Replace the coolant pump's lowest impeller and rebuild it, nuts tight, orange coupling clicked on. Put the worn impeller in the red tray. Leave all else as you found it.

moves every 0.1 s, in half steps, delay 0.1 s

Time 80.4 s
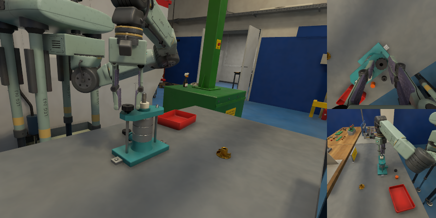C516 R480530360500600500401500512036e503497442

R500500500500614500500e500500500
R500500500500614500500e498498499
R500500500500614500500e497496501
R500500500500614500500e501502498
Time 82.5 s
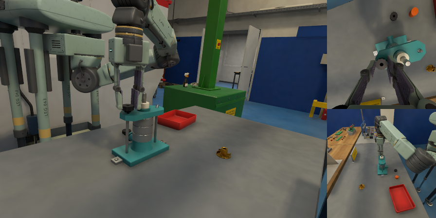C516 R480530360500600500587500550030e503498442

hold
R500500500500474500500
R500498500500430500500
R500498500500400500500
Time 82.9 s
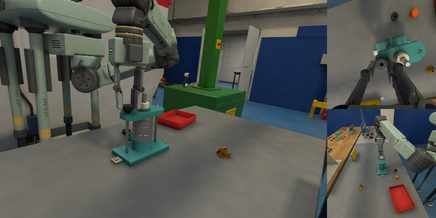C516 R480530360500600500579500561029e503496443

R500498500500388500500e479450518
R500498500500388500500e486470510
R500498500500384500500e497494501
R500498500500388500500e501502498
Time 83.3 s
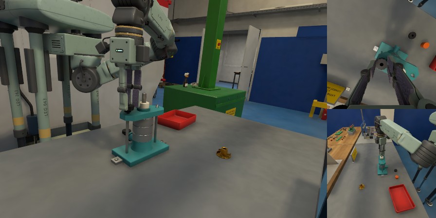C516 R480530360501600500520500598029e500489446

R500498500500386500500e497494501
R500498500500386500500e497496501
R500496500500384500500e503506499
R500496500498386499500e499496502
